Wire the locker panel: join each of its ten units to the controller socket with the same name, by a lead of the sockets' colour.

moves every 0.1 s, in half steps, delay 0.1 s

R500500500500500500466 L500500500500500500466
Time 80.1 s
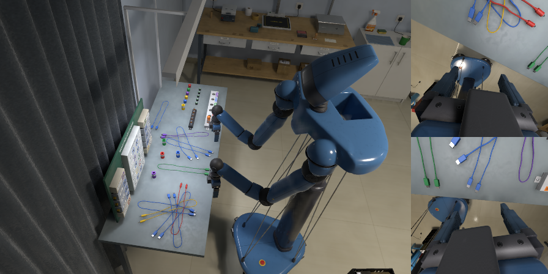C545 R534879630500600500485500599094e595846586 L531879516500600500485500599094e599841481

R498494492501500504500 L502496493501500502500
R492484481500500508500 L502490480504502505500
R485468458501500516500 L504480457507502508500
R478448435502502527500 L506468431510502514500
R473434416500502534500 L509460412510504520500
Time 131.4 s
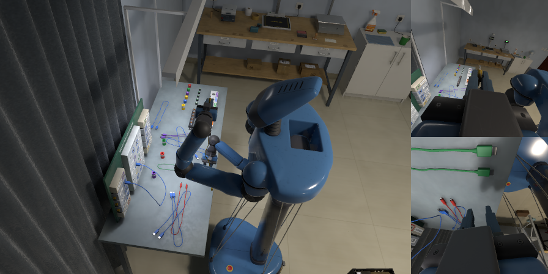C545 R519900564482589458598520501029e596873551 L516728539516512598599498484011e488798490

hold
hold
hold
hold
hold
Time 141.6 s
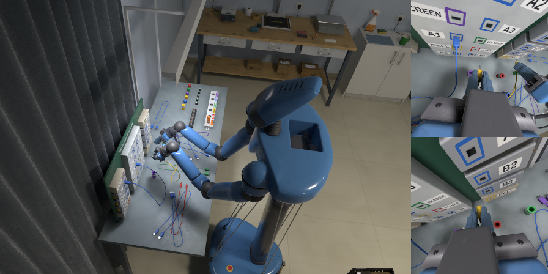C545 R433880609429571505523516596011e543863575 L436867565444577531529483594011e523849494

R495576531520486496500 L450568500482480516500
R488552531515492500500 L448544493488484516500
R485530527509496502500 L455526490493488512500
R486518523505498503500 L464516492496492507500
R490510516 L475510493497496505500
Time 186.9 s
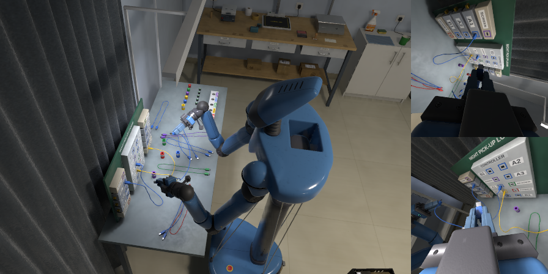C545 R466822574429542444467551580015e546863582 L452821486435549559483416551014e527864451

R403574491518530497500 L415544509458500521500
R423588488519526492500 L432574510455502511500
R443602486520522490500 L448594509455502503500
R460612485521518487500 L464610507456504499500
R471616486520514484500 L476616505457506496500
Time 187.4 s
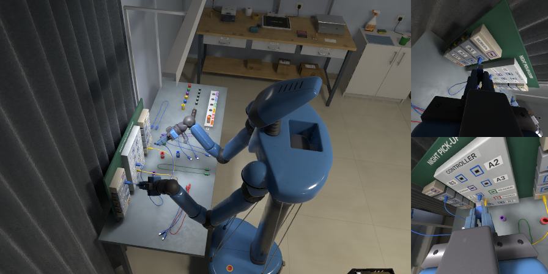C545 R441849572421555472494538592015e548866568 L429837487428558537497443582014e525863458

R477618486520510484500 L481620508458508494500
R479618485523508485500 L483618512458510494500
R476616490525508486500 L480614516459512496500
R469608495528508488500 L475608522460514499500
R460588499525508493500 L467590529465514502500
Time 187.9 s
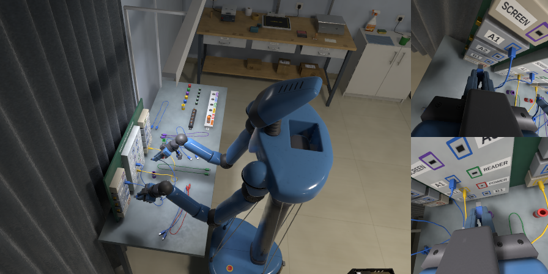C545 R436878569428569491506519598015e551868563 L424865489432571520503476597014e530865461

R451566502523506499500 L460568533472512504500
R451544504517506501500 L457546532481508508500
R457526504511504503500 L464530527490506507500
R470512503506502505500 L476516518495502504500
R482506501503502503500 L486508510499500502500
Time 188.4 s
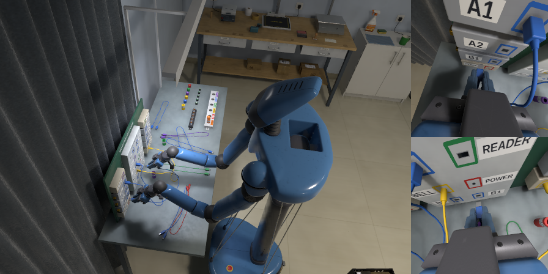C545 R424896570431572508512501599015e544865561 L413883497430571510513499599014e527863466

L495504506
hold
R500498500
hold
hold
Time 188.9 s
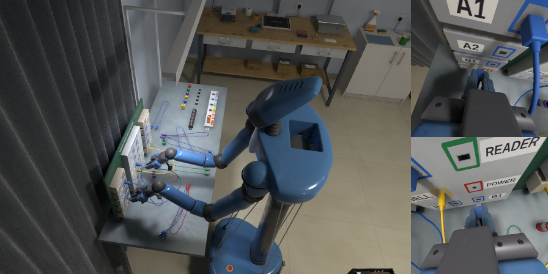C545 R422897571430571510513499599015e542864560 L412884499430570509513500599014e526862467

hold
hold
hold
R498504501 L500502506
R498510501499500502500 L500508515
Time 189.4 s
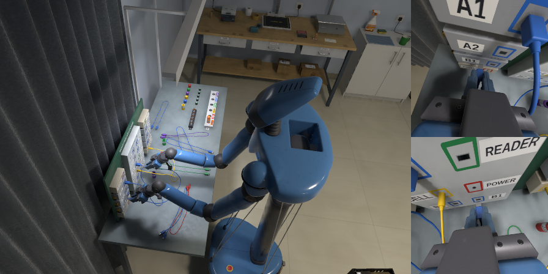C545 R422897571430571509513500599015e542864561 L412884499430571509513500599014e526862467

R496516501 L501512523501500502500
R494520502499500504500 L502514527
R490518501 L501514531
R488516502 L500510529
R488510502 L495504518
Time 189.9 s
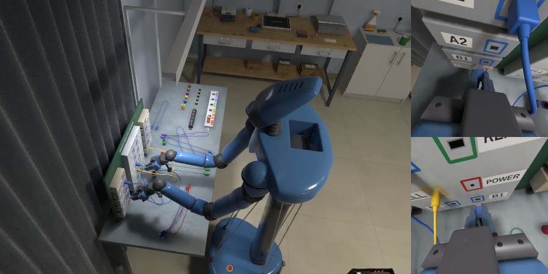C545 R420902571428569509513501599015e542864561 L412887505429570509513500599014e526861469

R492506500 L492502509
hold
hold
hold
hold
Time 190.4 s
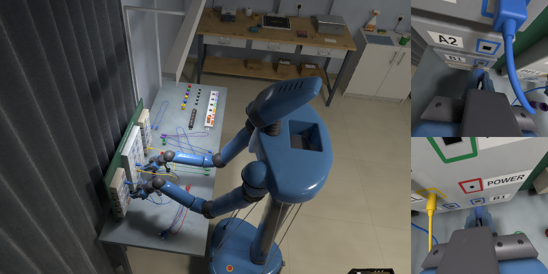C545 R418903571428569509513501599015e540863561 L410888507429570509513500599014e525860471

R500500500501498502500 L500498500499500502500
R500500500
R498500501 L496500501
R494498502 L492500502
R490498501 L490498501
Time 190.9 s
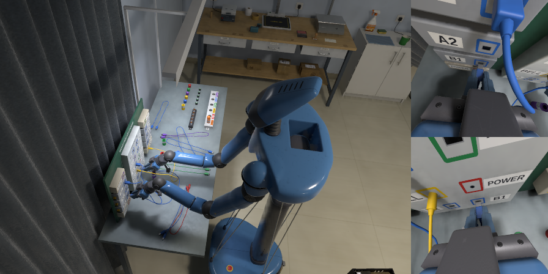C545 R418903571427568509512500599015e540863561 L410888508428569509513500599014e525860471

R488498502 L490498501500498500500
L492498500
R494498502 L494498502501500502500
hold
hold
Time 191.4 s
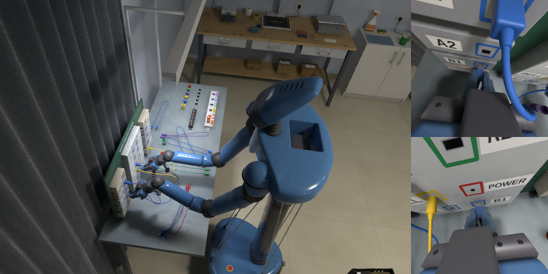C545 R416903571428569508512500599015e538862561 L409888508429570509512500599014e523859471

R490498501 L490498501
R484498503501500504500 L484498503501500504500
R480498502 L480498502
R478498503501500504500 L480498502499500504500
R474498504 L476498503
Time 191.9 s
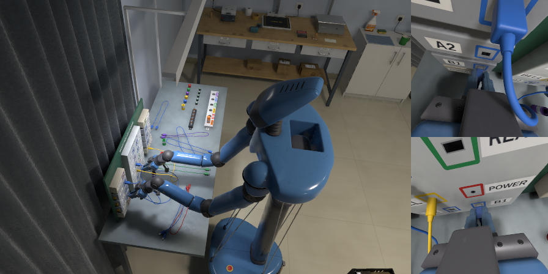C545 R415903571428569509512500599015e537862561 L408888508428569509512500599014e522858471

R470498505500500506500 L472498504502500506500
L472498504
R478498503
R478498503502500506500
hold
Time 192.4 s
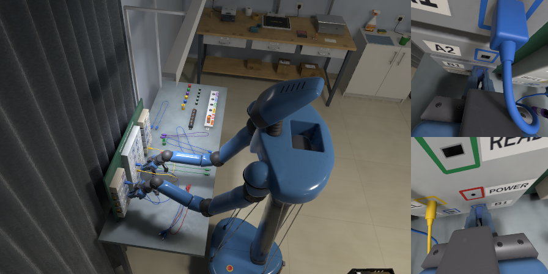C545 R414903571427568509512500599015e536861561 L406888508428569509512500599014e521857472

hold
hold
hold
hold
hold
